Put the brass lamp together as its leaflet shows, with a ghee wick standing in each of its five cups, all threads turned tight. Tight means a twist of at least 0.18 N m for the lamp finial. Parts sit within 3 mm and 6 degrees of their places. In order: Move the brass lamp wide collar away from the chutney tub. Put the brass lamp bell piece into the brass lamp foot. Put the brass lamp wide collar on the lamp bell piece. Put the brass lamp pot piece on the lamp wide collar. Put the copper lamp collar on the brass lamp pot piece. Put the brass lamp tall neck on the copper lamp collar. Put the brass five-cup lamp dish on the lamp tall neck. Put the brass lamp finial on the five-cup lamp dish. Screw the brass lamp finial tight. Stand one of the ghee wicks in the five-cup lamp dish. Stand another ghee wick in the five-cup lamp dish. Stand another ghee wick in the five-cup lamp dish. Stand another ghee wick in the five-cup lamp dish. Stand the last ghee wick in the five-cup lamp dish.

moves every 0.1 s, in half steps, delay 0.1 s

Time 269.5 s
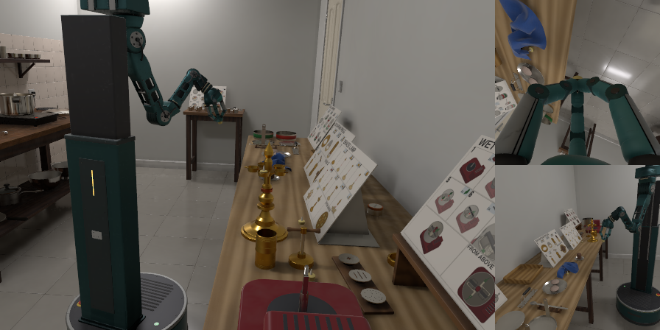C515 R471569702529593523410519539001t500493652i506504651m490506652e404561653

Rt499505498i496499498m507492495 B432506433
Rt499506497i496499498m507492495 B434505436
Rt499506497i496499498m507492495 B437505440
Rt499506497i496499498m507492495 B441504444
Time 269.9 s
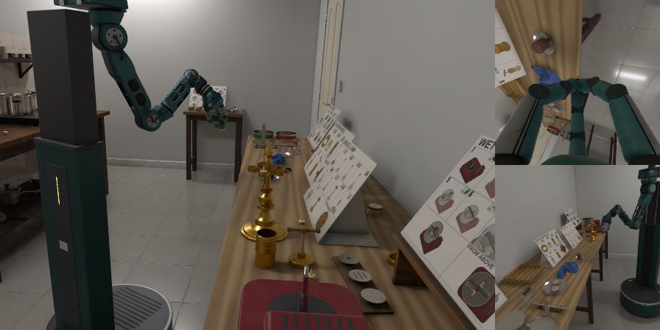C515 R474569653533593517419519556001t500493652i506504651m490506652e398561620

Rt499505497i496499498m507492495 B447504450
Rt499505497i496499498m507492495 B454503456
R500502504t499505497i496499498m507492495 B462503464
Ri496499498m507492495 B470502473
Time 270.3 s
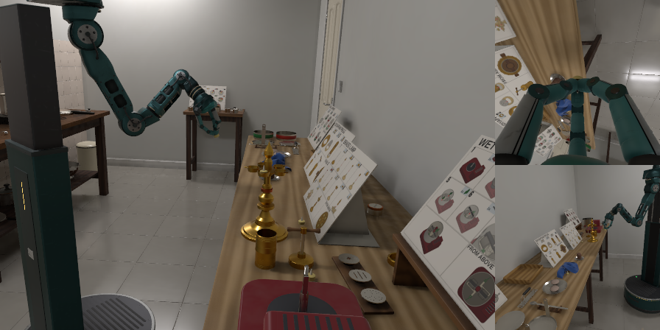C515 R469569617536593512429519568001t500493652i506504651m490506652e390561597

R501502506t499505498i496499498m507492495 B479502483
R502502508t499505498i496499498m507492495 B489501492
Rt499505498i496499498m507492495
Rt499506497i496499498m507492495
